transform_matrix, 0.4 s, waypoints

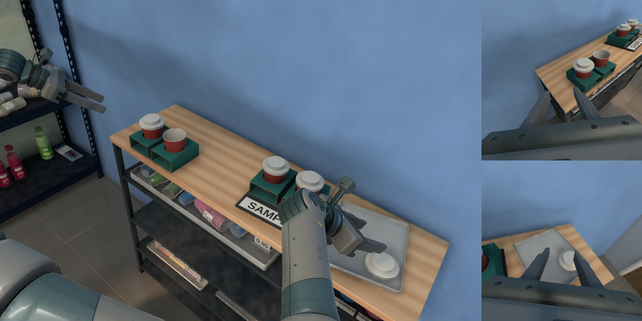R 676 -633 93, 66 -46 -59, -57 -82 -1, 62. L 653 250 129, 66 -47 -59, -58 -82 0, 60. Base. Camera 51 -647 724, 67 40 -63, 55 -83 6
right matrix: 0.481 -0.573 0.664 0.676 -0.341 -0.820 -0.460 -0.633 0.807 -0.005 -0.590 0.093; gripper: 0.062
left matrix: 0.482 -0.578 0.658 0.653 -0.341 -0.816 -0.467 0.250 0.807 0.001 -0.591 0.129; gripper: 0.060
base: 0.000 0.000 0.000

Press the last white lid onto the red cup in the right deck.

right matrix: 0.479 -0.586 0.653 0.673 -0.349 -0.810 -0.471 -0.673 0.806 -0.002 -0.592 0.053
left matrix: 0.482 -0.578 0.658 0.653 -0.340 -0.816 -0.467 0.250 0.807 0.001 -0.590 0.129
